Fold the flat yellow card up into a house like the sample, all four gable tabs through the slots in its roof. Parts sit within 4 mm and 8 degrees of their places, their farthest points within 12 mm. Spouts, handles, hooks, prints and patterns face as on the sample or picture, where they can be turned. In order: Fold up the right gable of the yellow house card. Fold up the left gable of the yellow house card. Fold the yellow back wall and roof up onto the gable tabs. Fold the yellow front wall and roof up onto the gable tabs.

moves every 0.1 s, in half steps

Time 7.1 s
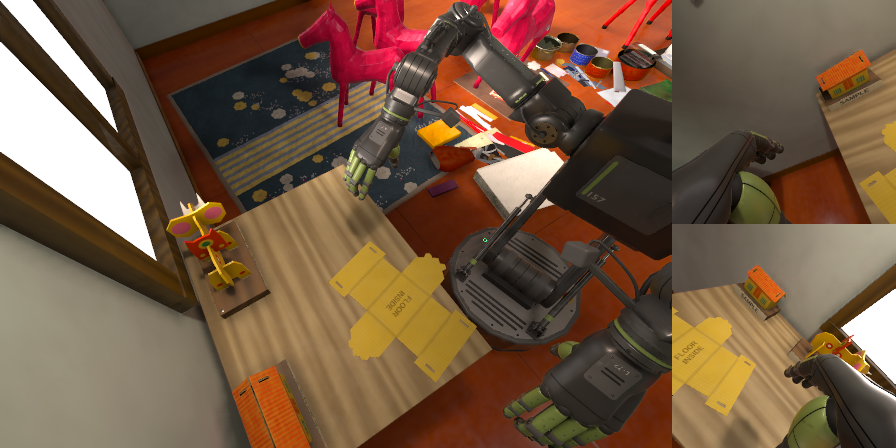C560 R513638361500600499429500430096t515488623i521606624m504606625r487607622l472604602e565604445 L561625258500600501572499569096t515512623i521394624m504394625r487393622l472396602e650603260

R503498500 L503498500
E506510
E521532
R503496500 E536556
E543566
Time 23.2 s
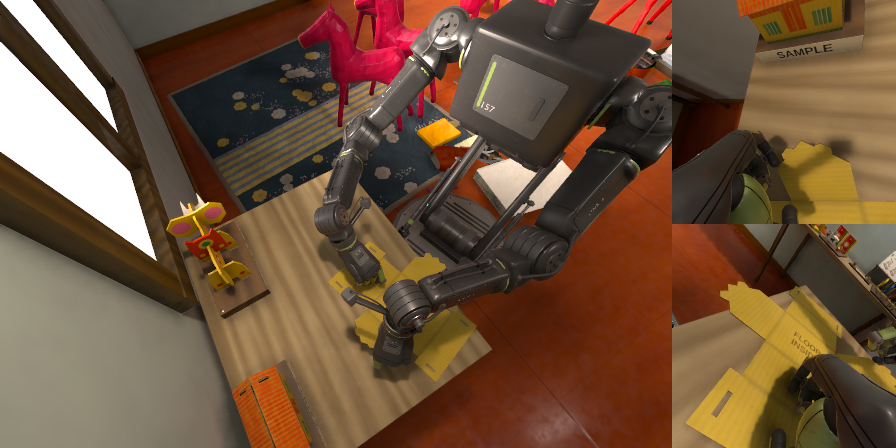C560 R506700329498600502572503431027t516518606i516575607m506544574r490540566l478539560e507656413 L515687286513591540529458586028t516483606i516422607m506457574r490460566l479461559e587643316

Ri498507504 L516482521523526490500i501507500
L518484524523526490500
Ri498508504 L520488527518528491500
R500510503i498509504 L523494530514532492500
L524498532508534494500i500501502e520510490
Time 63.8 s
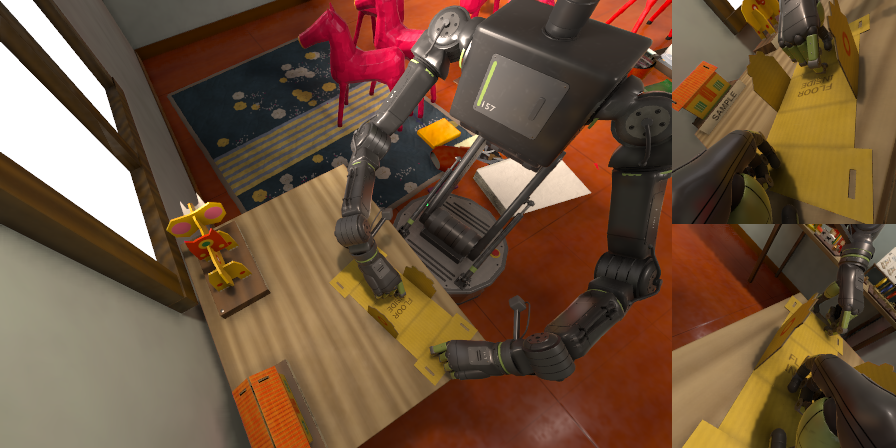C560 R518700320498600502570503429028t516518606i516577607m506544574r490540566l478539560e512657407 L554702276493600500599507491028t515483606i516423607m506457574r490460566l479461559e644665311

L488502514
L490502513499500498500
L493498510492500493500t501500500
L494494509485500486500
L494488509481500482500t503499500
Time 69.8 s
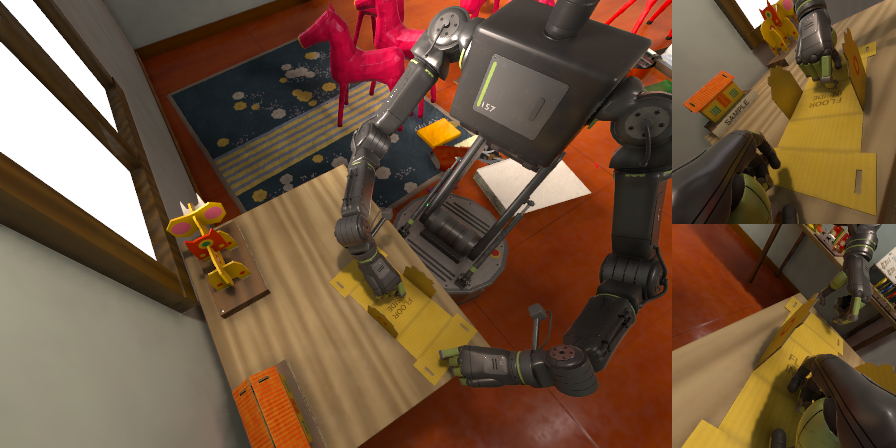C560 R518700320498600502570503429027t516518606i516576608m506544574r490540566l478539560e512657407 L557696274484598509598517492027t516482606i516424607m506457574r490460566l478461559e645664311

hold
hold
L500496503
hold
L500498503
Ri498508502
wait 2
L498502504495500496500
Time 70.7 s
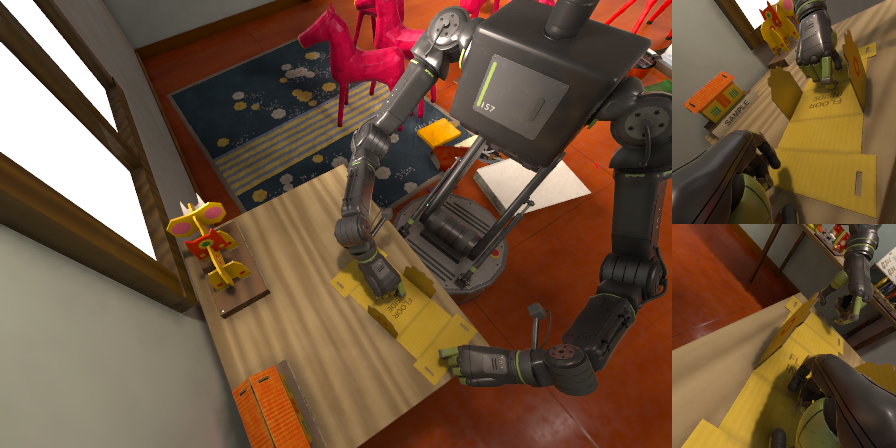C560 R517700320498600502570503429028t516518606i516577607m506544574r490540566l478539560e512657407 L557696274484598509598516492027t516482606i516424607m506457574r490460566l478461559e645664311

L494506505492502493500
Ri498507503 L492508506491502492500
Ri498507504 L492512506490500490500
L495514506491500492500
L496516505495500494500
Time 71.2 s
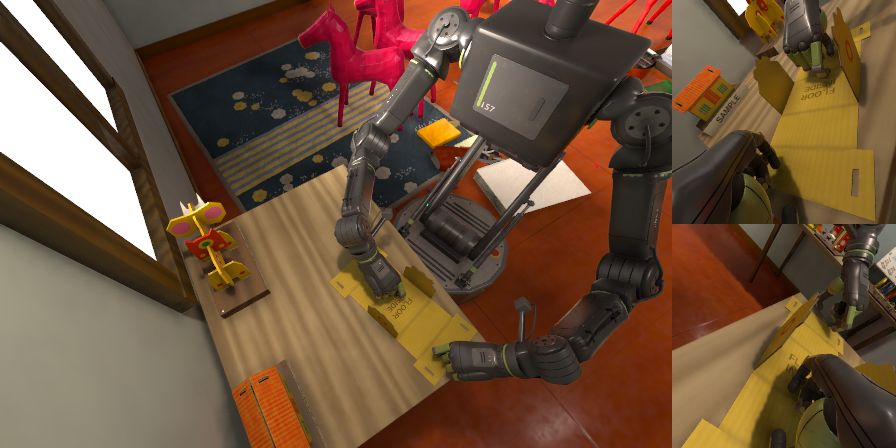C560 R517700320498600502570503429028t516518606i516577607m506544574r490540566l478539560e512657407 L555699275492600501599508490027t516482606i516424607m506457574r490460566l478461559e644664310

L500516503498500497500
L500514500
L500508500
hold
hold
L493504508
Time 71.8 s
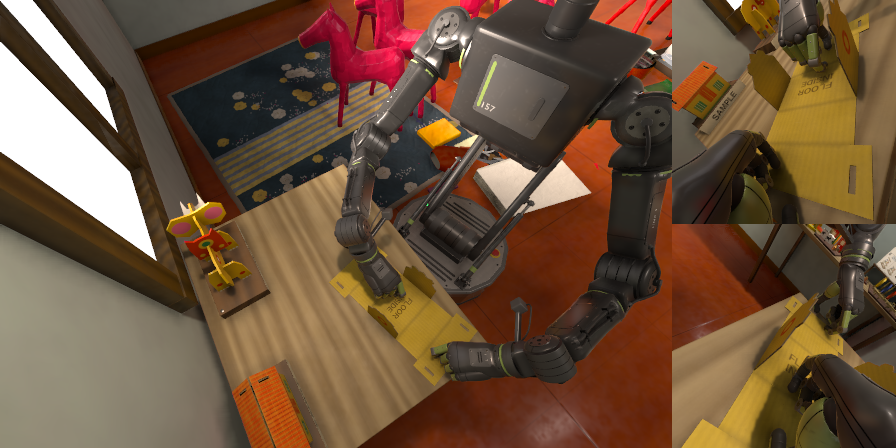C560 R517700320498600502570503429028t516518606i516577607m506544574r490540566l478539560e512657407 L555702275493600500599507491027t516482606i516424607m506457574r490460566l478461559e643665311

L490504513
L488504514
L491504512
L494502509
hold
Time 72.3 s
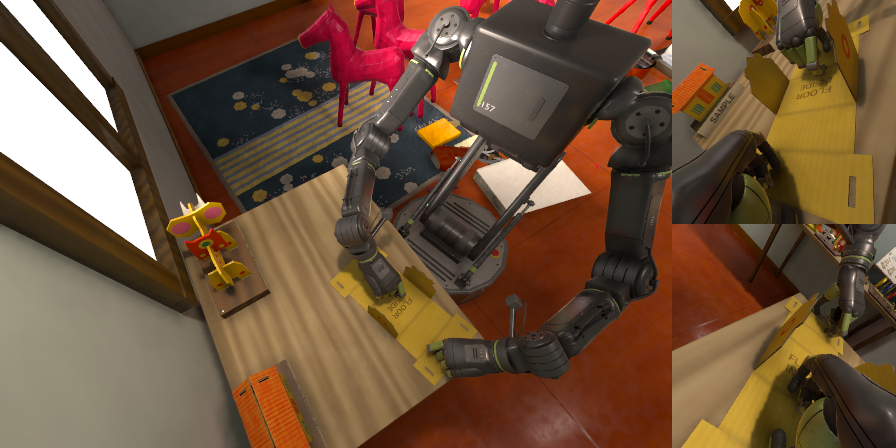C560 R518700320498600502570503429027t516518606i516576607m506544574r490540566l478539560e512657407 L553702277494600500599506490027t514483606i516424607m506457574r490460566l478461559e642665311

Lt502501500
hold
Lt503500500
L498500507500500500500
L498496507499500498500t504500500
L498494507496500498500
L495492506494500495500
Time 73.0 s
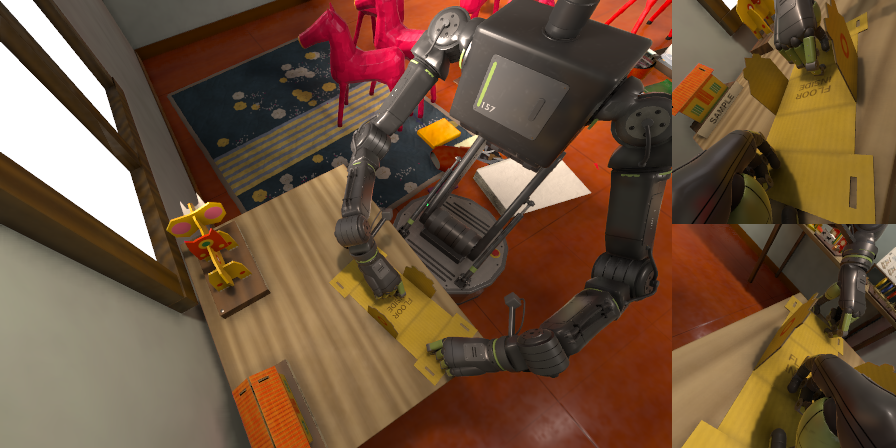C560 R518700320498600502570503429027t516518606i516576607m506544574r490540566l478539560e512657407 L553701277495600498599505490028t515483607i516424607m506457574r490460566l478461559e642665311

L496490508492500493500t504499500
L496488508492498493500
Ri498508504 L496490508491498492500
L495492506491500492500
Ri498509504 L495494506
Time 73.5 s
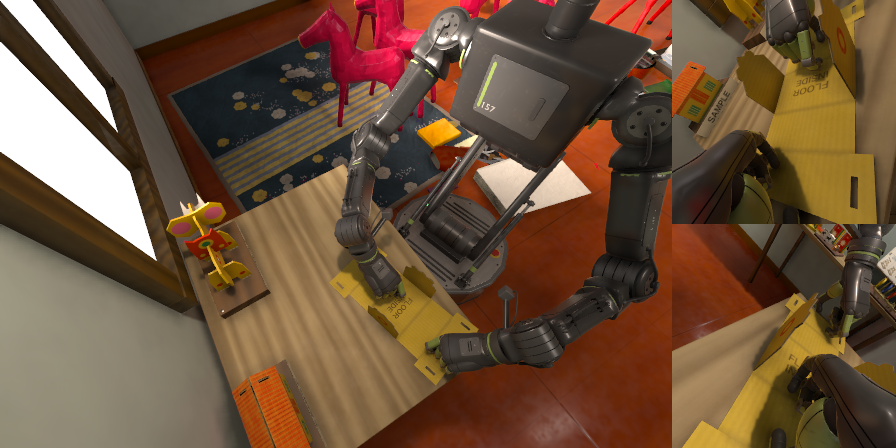C560 R518700320498600502570503429027t516518606i516576608m506544574r490540566l478539560e512657407 L553700277503599490599496490028t516484608i516424607m506457574r490460566l478461559e641664310

Lt503498498
hold
hold
L497494510499498498500t503498498
L496490511t503498498
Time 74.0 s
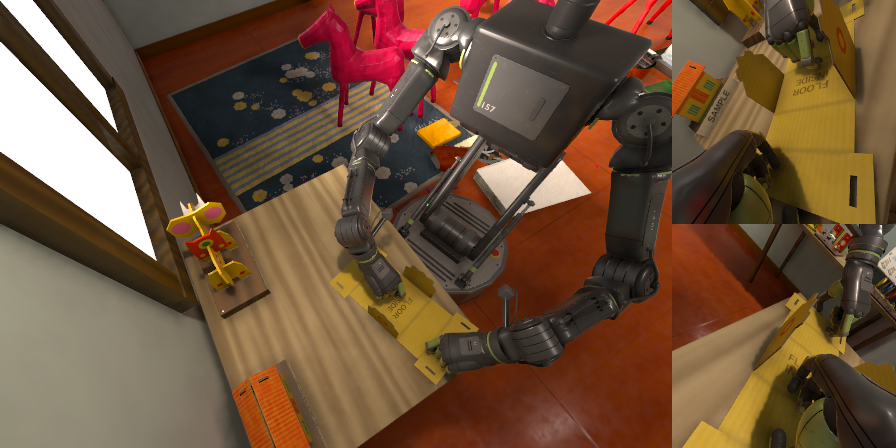C560 R518700320498600502570503429027t516518606i516576608m506544574r490540566l478539560e512657407 L553699277504599489599495491027t516483607i516424607m506457574r490460566l478461559e641664310

L494486512501498502500
L493484510506500505500
L491484512509500508500
L490482513509500508500
Ri498510503 L489480516510500510500
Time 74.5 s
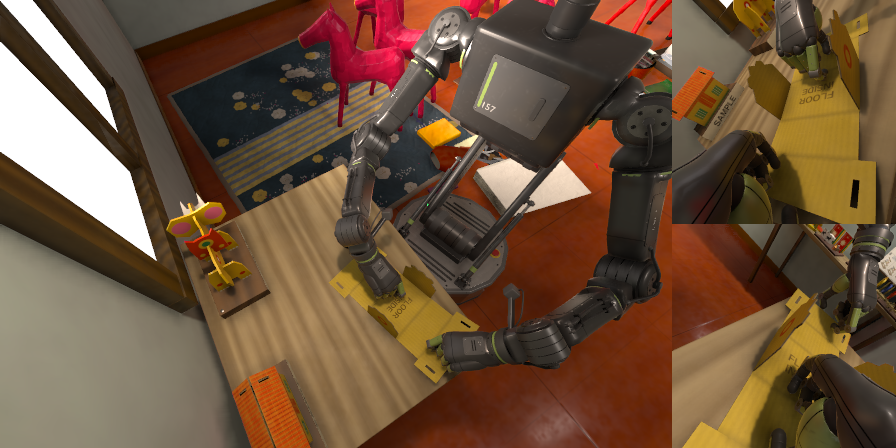C560 R517700320498600502570503429027t516518606i516575608m506544574r490540566l478539560e512657407 L553695278498600495600501490027t515483606i516424607m506457574r490460566l478461559e641663309

L488480517510500510500
L488488514508498507500
Lt504499499
Ri498510503 L494500509
hold
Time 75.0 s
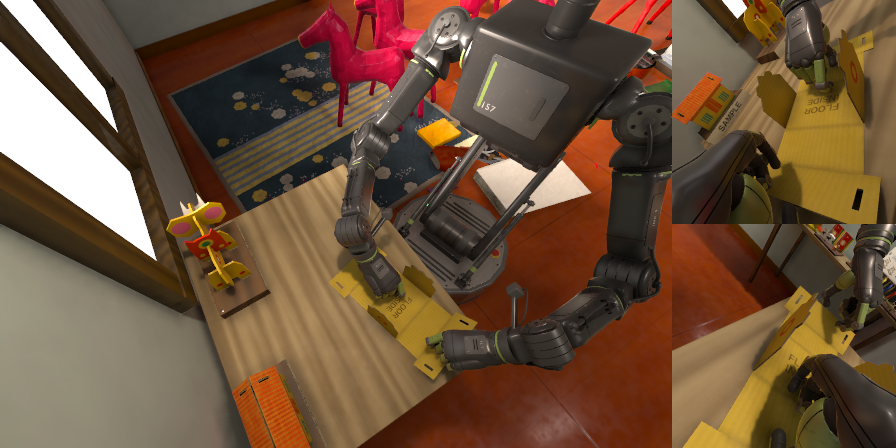C560 R517700320498600502570503429027t516518606i516576607m506544574r490540566l478539560e512657407 L551693279495600498599505491026t516482606i516424607m506457574r490460566l478461559e641663309

hold
Lt503500499
L498502507501500502500
L502504503504500505500
L512506493508500507500
L523508480511500512500t503501500
L526516475511498512500t500501500
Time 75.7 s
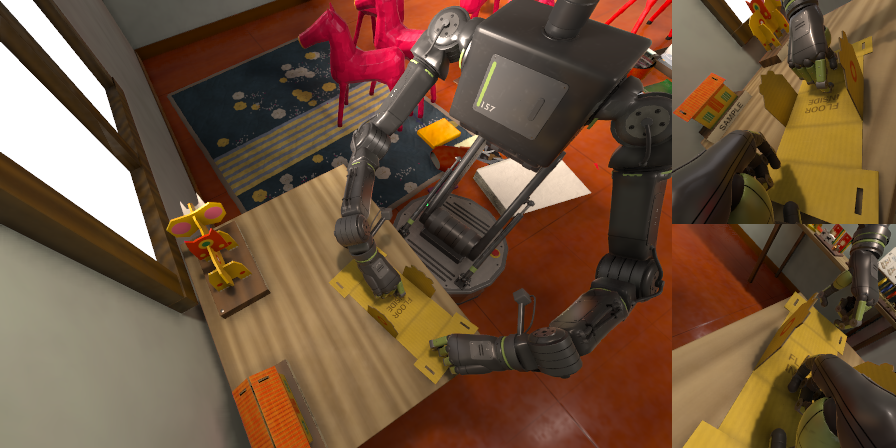C560 R517700320498600502570503429028t516518606i516577607m506544574r490540566l478539560e512657407 L553694278489599504599511491026t519481606i516424607m506457574r490460566l478461559e644664310

L521534482509498508500t497501500
Ri498509504 L511536492506500505500t497501500
L504518499
L500502500
Ri498508504
hold
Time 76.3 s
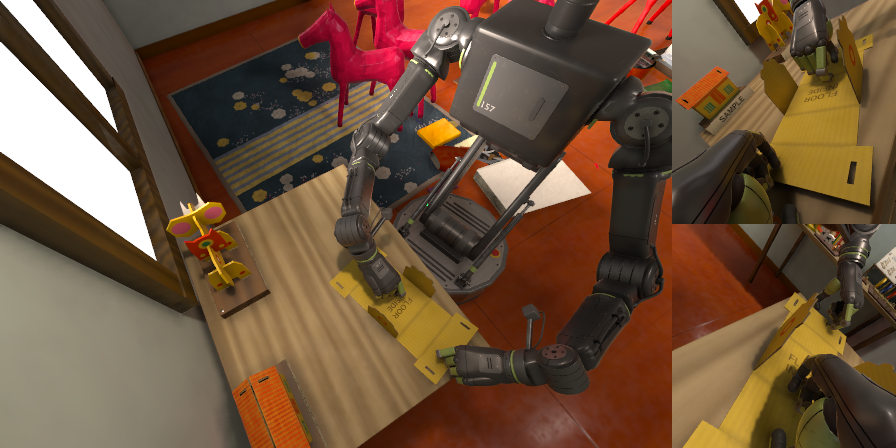C560 R517700320498600502570503429028t516518606i516577608m506544574r490540566l478539560e512657407 L556700275485598509598516492027t516482606i516424607m506457574r490460566l478461559e645665312

L496496505
L485490514500498503500
L480486517501498504500
L483492518501500502500
L488488514504500502500
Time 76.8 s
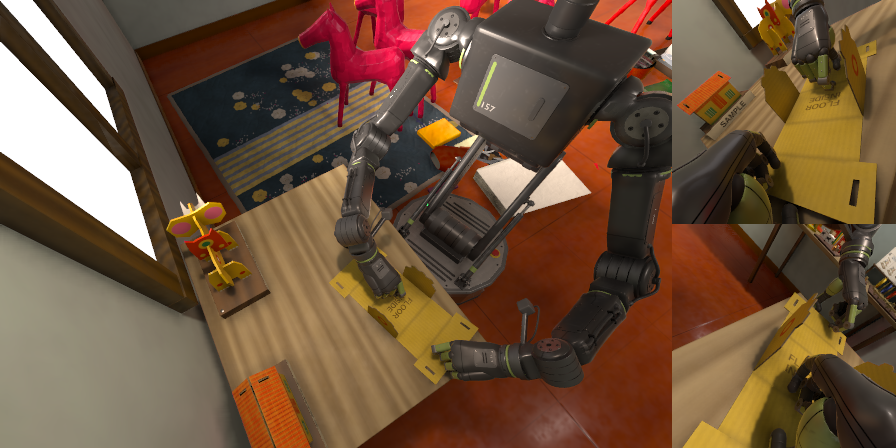C560 R517700320498600502570503429028t516518606i516577608m506544574r490540566l478539560e512657407 L553699278483598509598517493027t516482606i516424607m506457574r490460566l478461559e644666312

L493472510506500505500
L490454513510500510500t501500500
L483438518515500516500
L476428525520500520500
L468426534524500525500
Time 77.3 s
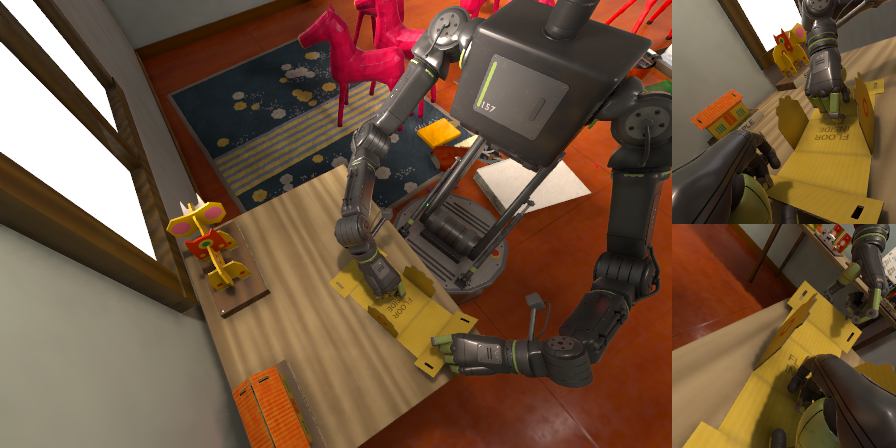C560 R517700320498600502570503429027t516518606i516576608m506544574r490540566l478539560e512657407 L550688281474595518596527495027t515483606i516424607m506457574r490460566l478461559e643666312

L460430540525500526500e471514514
L452442543524500525500
Ri499509503 L440454547522500523500t501499500
L431468551520500520500
L431482551516500515500
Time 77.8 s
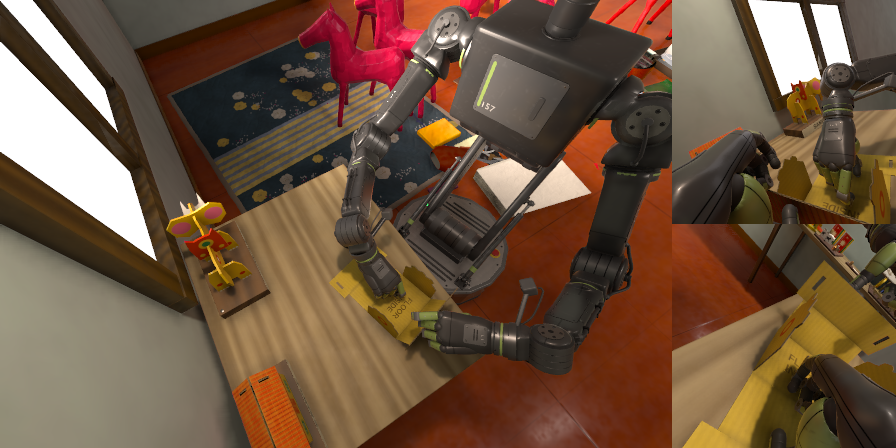C560 R517700320498600502570503429028t516518606i516577608m506544574r490540566l478539560e512657407 L534671294453579539587549504027t516482606i516424607m506457574r490460566l478461559e633670317

L442496543512500513500
Ri498508503 L457504532508500511500
L471510524508500507500
L484510515506500505500t500501500
L493506508
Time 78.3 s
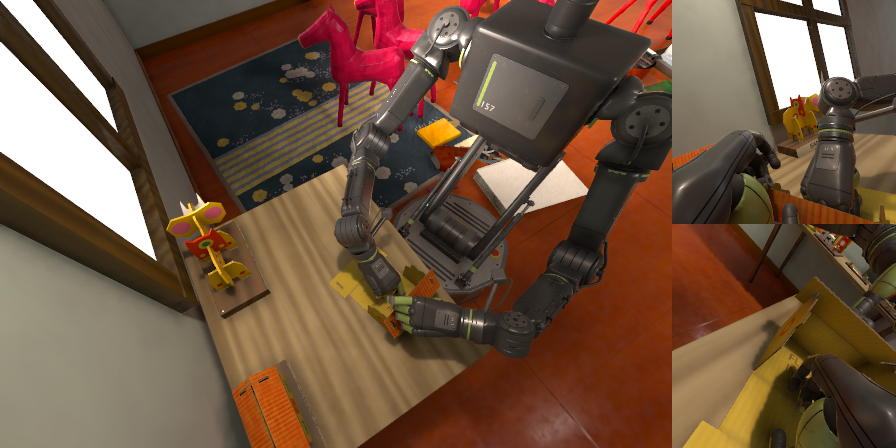C560 R517700320498600502570503429028t516518606i516577608m506544574r490540566l478539560e512657407 L523672303447571546582556509027t517482606i516424607m506457574r490460566l478461559e626673322

hold
Ri498507503
hold
Ri499507503 L500502503
L496508505
L496512508
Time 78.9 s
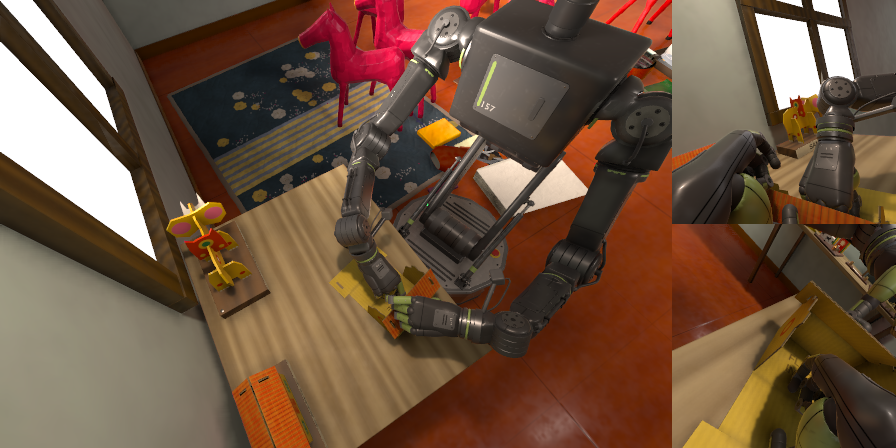C560 R517700320498600502570503429028t516518606i516577607m506544574r490540566l478539560e512657407 L522672303447571546582556509027t516482606i516424607m506457574r490460566l478461559e625673323

L498512507t500501500
L498510504
hold
L498506504t499502501
Ri499506503 Lt499503501
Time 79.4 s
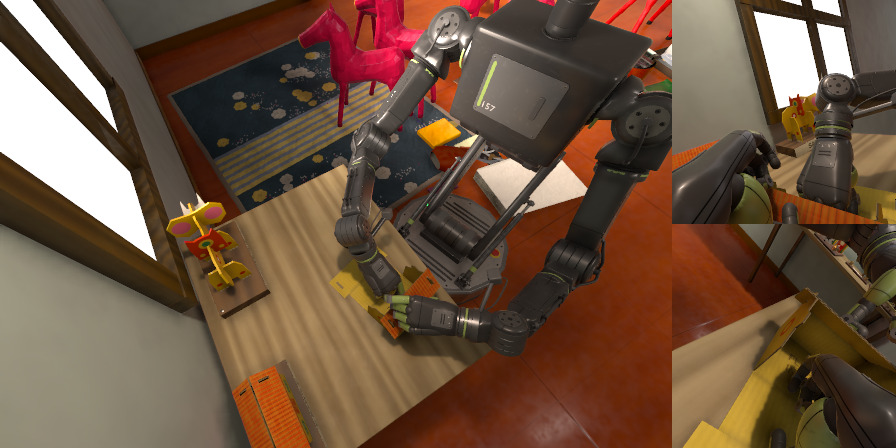C560 R517700320498600502570503429028t516518606i516577607m506544574r490540566l478539560e512657407 L522673304447571546582556509026t517481606i516424607m506457574r490460566l478461559e625674323

hold
L500508503
Ri499506504 L500512503t499503500
L500514503
hold
Lt498505500
hold
Ri499507503 Lt497506500
L498514504
L498518504
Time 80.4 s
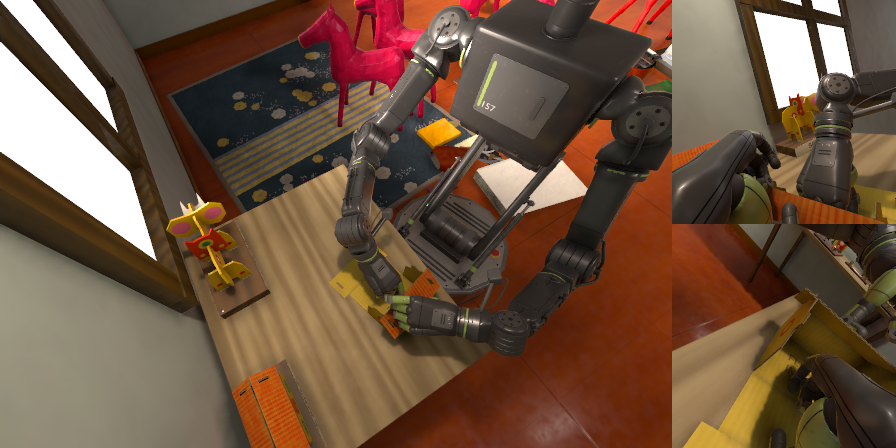C560 R517700320498600502570503429028t516518606i516576608m506544574r490540566l478539560e512657407 L522674304447571546582556509026t516481606i516424607m506457574r490460566l478461559e625674323

L498520504t498506500
L498520504t498507500
hold
hold
hold
R501504502i499507502 L496508505t499505500
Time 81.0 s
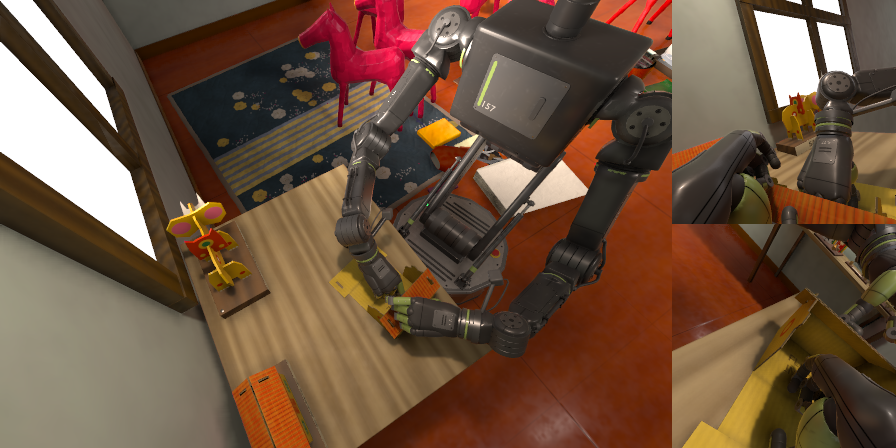C560 R517700320498600502570503428027t516518606i516576608m506544574r490540566l478539560e512657407 L523674303447571546582556509028t515484607i516424607m506457574r490460566l478461559e626674323

R501494502 L500498503501498502500
R500480503501502502500 L504486499506490495500
R493472508500508500500i499503501 L509480496512482489500t500503499
R483476518497518500500i500496499 L514484499515478486500t501498499
R473488528494528499500i501494498 L518498501515476484500t502496499
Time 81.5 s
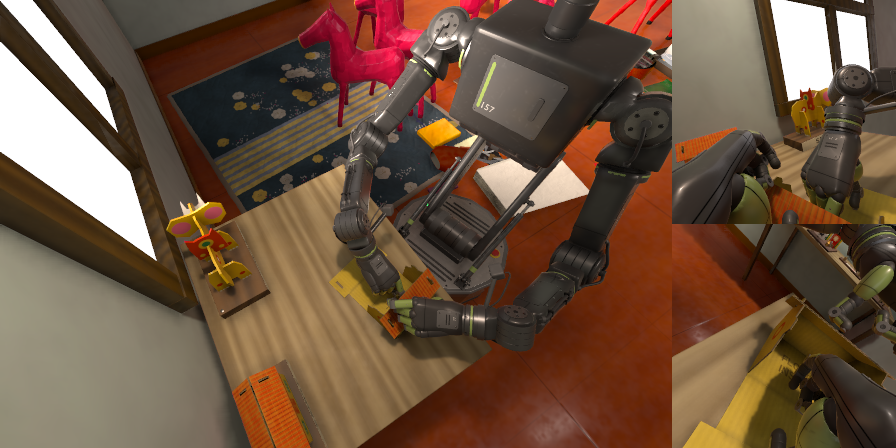C560 R516696322498600503565504424030t516518606i515582610m506544574r490540566l478539560e510657410 L524672302448572546585548522031t515486607i516424607m506457574r490460566l478461559e629674323

R467494530493532498500 L518506501516474481500
R467498530495532496500 L517508502516474481500
R466498528495532496500 L518510501516476481500t500499500
R466496528494534499500i500499500 L518512501516476481500
R466496528494534499500 L518512501516474481500
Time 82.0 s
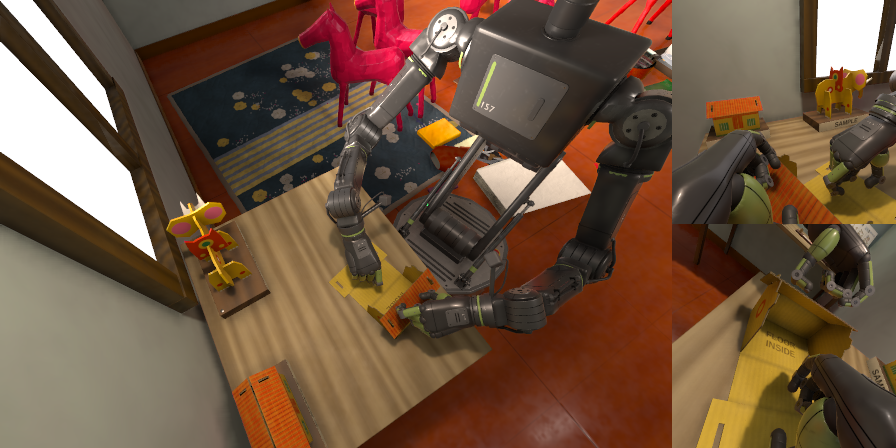C560 R506695329500600498538498408028t516518606i516577608m506544574r490540566l478539560e508663423 L529675302451575545584527548027t516483607i516424607m506457574r490460566l478461559e634676325

R467498530495532496500 L518510501516474481500
R469498528495530496500 L518510501516476481500
R472498523494528499500 L517510502517476482500
R479498518497522500500 L516508501514480485500
R485496514497514500500 L513506500510484487500
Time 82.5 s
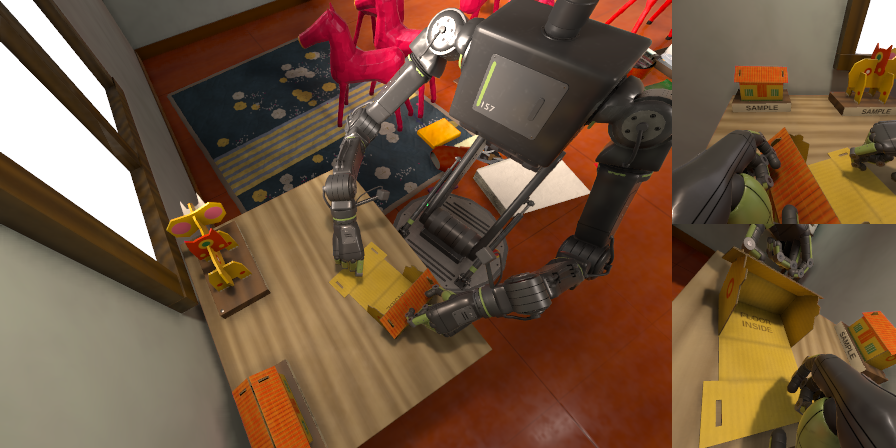C560 R498695335501600493512493401027t516518606i516576608m506544574r490540566l478539560e508666433 L534678302453576545573505568027t516483607i516424607m506457574r490460566l478461559e636677327

L508502501507490492500
R500500503500502500500
hold
hold
R501508502 L498508501499504498500
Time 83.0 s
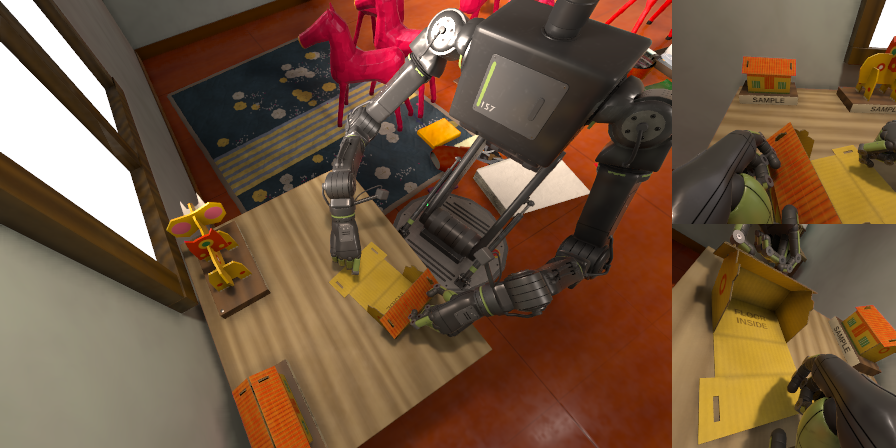C560 R497695336501600493508493401027t516518606i516576608m506544574r490540566l478539560e508666434 L535679302454576545570500571027t516483607i516424607m506457574r490460566l478461559e635678328

R500518503 L498518501
R500522503500502500500 L500518503
R500518503 L501512502500502500500
R501514502 L501508502
R501512502 L501506502
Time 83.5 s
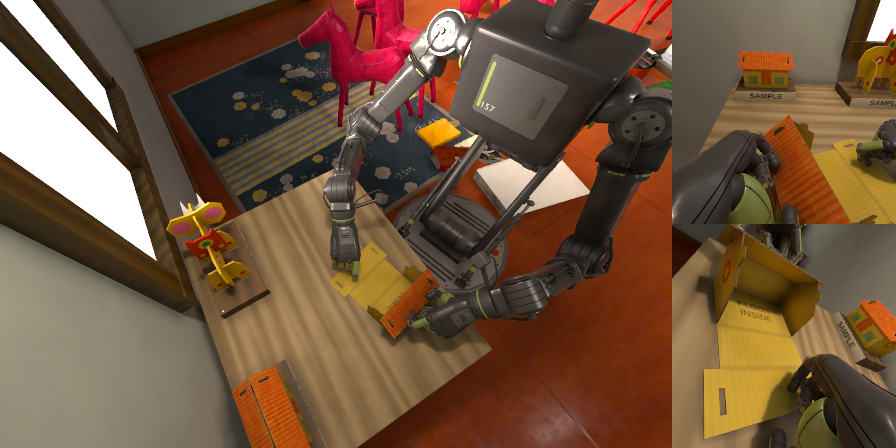C560 R497700336501600493508493401027t516518606i516576608m506544574r490540566l478539560e510668435 L535683302456577546572500569027t516483607i516424607m506457574r490460566l478461559e636678328

hold
Li500499501
hold
hold
R507502492
R513502488
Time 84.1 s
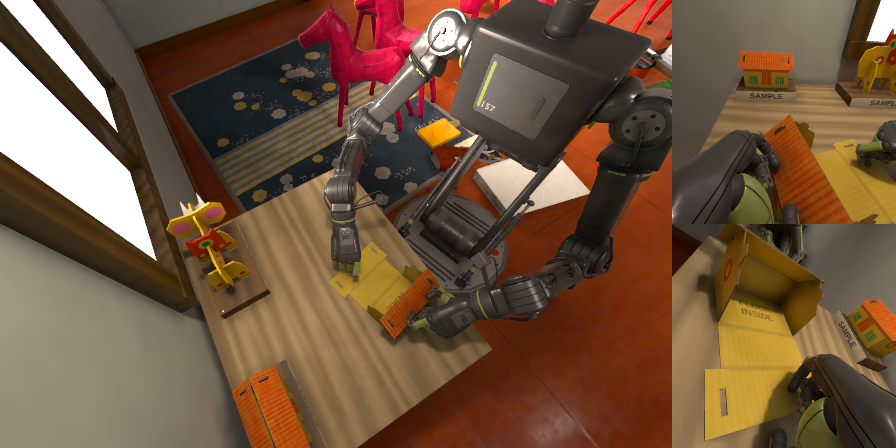C560 R497701336500600493508493401027t516518606i516576608m506544574r490540566l478539560e510668435 L535683302455577546572500570027t516482607i516424607m506457574r490460566l478461559e636678328

R515502486499498498500
R513502490t501499501
R511502494 Lt499501500i499498501
Rt503501500
hold
hold
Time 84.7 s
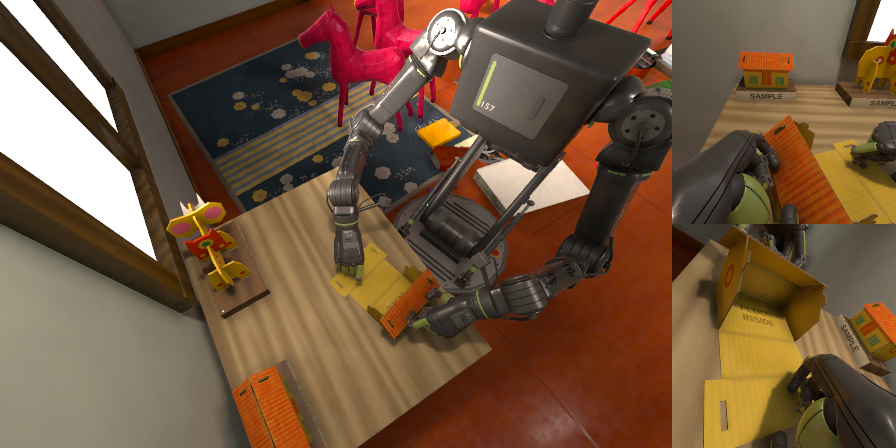C560 R499701334501600493508493401029t514516607i516576608m506544574r490540566l478539560e510668433 L535683302455577546572500570027t516482606i516424607m506457574r490460566l478461559e636678328

R506500498500502500500t504502500
R506498498501502502500t505502499
R508494497504500505500
R506492495505500506500t505502499
R506490495505500506500 Li499498501
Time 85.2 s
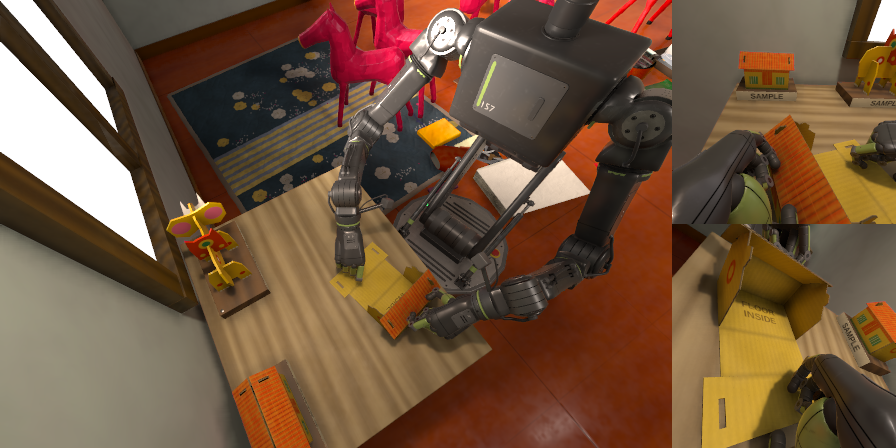C560 R499700334497600497508497400028t516517607i516576608m506544574r490540566l478539560e510668432 L535683302456577546572500570027t515482606i516424607m506457574r490460566l478461559e636678328

R508488494508500507500
R508488494509500508500 Li499497501
R508488494507502510500 Lt501502500
R509486496505502506500t503503498
R509486496
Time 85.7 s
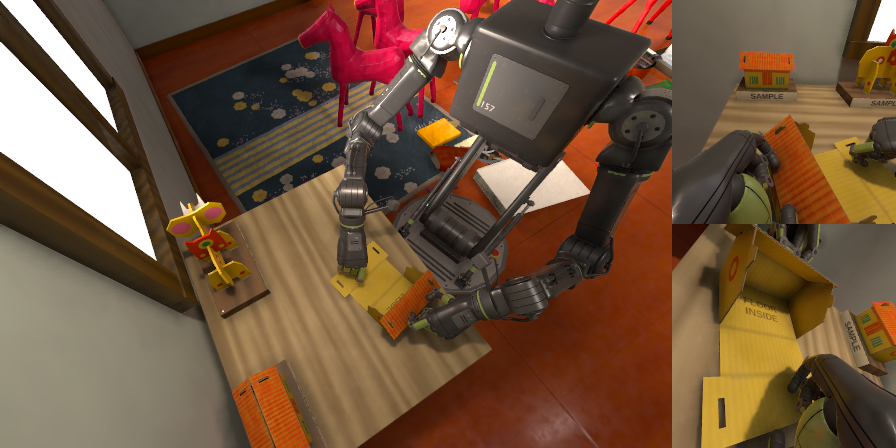C560 R499698334490599503508504400028t517517607i516576608m506544574r490540566l478539560e509666429 L535683302456577546572500570027t515482606i516424607m506457574r490460566l478461559e636678328

R510486493499500498500
R510484493496500495500
R511480492491500492500t503503498 Lt501503501i499498502
R511478492490500490500 Lt502503501
R513480490490500490500
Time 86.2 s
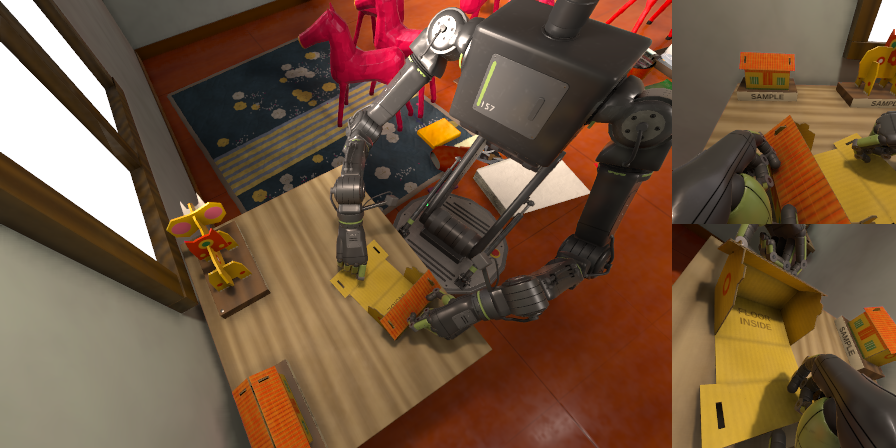C560 R500694333495600498508499400028t516517607i516576608m506544574r490540566l478539560e509666429 L535683301455577546572500570027t515482607i516424608m506457574r490460566l478461559e636678328

R514482489490500490500t503503497 Lt502503500
R513488490492500493500
R509496496 Lt502503500
R500502503496502495500t502500499
R491504512492502493500
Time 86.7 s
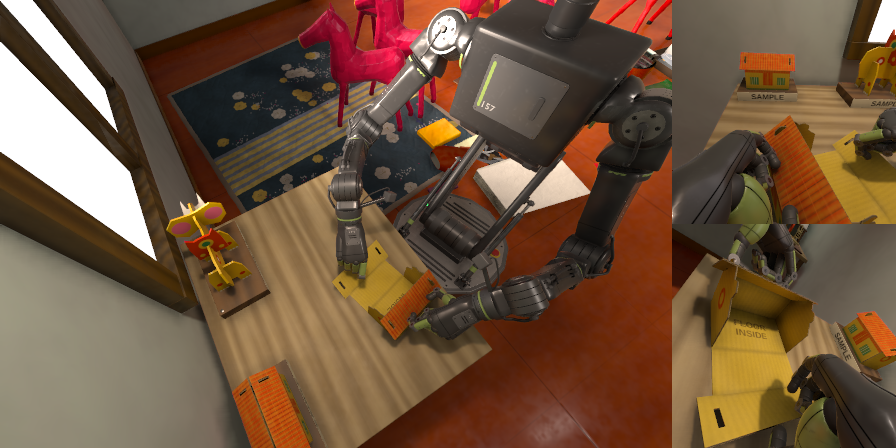C560 R500693333501600493508493401025t517520605i516576608m506544574r490540566l478539560e509666430 L535683301455577546572500570028t516483607i516424608m506457574r490460566l478461559e636678328

R480508523490502490500
R473512530489500488500t501498500 Li499498501
R478526527490500490500t498498501 Lt500499500
R488536517492500493500 Lt499498499i500500499
R496524508 Li500501499
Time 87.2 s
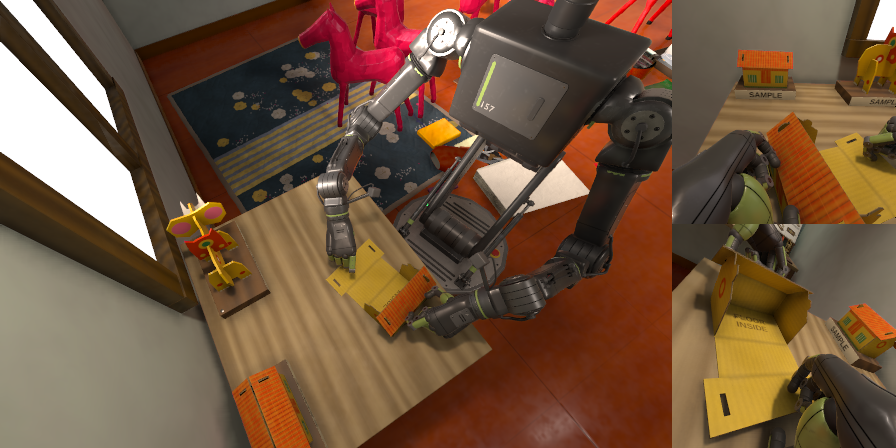C560 R496699338509598485507484402027t517518606i516576608m506544574r490540566l478539560e510669438 L535684303456577546572500569029t517483607i516422608m506457574r490460566l478461559e636678328

R500508503 Li500502499
hold
hold
R504490492497500500500 L498496504
R509484486496500498500 L495496506
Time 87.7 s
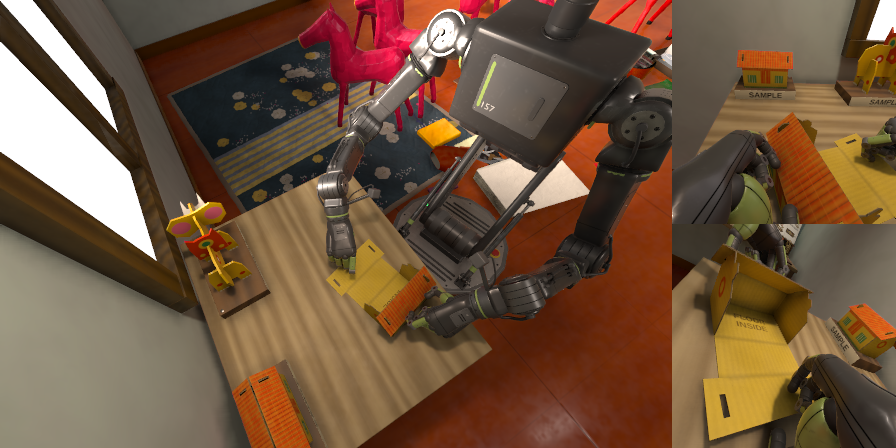C560 R496699336509598483507483402027t517518606i516576608m506544574r490540566l478539560e510669438 L534683303456577546572500569027t517482606i516424608m506457574r490460566l478461559e636678328

R511486484 L492496506
R512490489499500498500 L492496506500498500500
R511480492496500495500 L495498506
R511462492491500492500
R516444485485500486500t501500500
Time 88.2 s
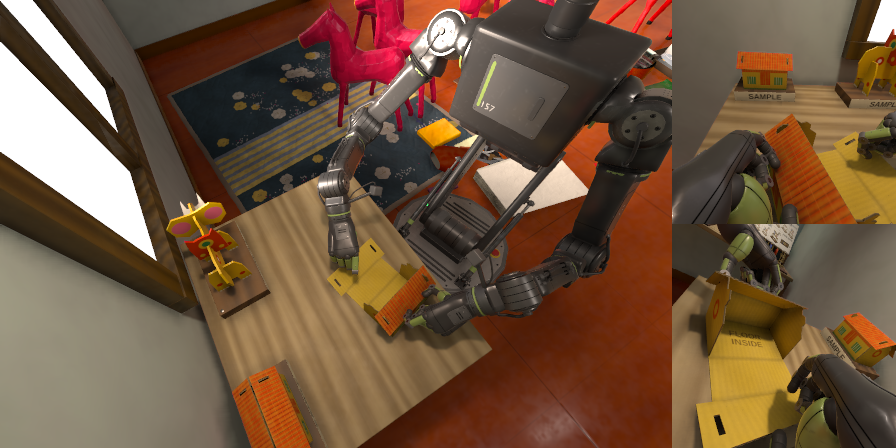C560 R498692333514597479506478403028t515517607i516576608m506544574r490540566l478539560e510668436 L533683303455577545571500570027t516482606i516424607m506457574r490460566l478461559e634678329

R521432482481500482500
R530426473478500477500
R535428466476500475500
R543438458475500476500
R550448453475500476500t501501500
